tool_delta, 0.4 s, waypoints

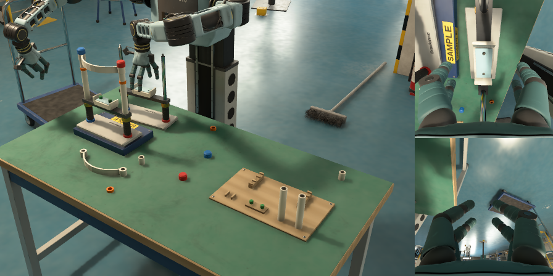R -698 879 1938, 13 92 36, -94 1 33, 29, tips 18 -23 131, 19 23 131, -19 23 131, -19 -22 131. L -249 876 1854, 0 100 0, 47 -1 88, 110, tips 19 64 131, 19 -62 131, -19 -62 131, -19 62 132. Base. Camera 1787, 0 52 85, 100 0 0

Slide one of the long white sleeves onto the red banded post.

R495500488500504500501i500500500m500500500r500500500 L496497484500498500489t500490500i500509500m500509500r500492500 B500500500
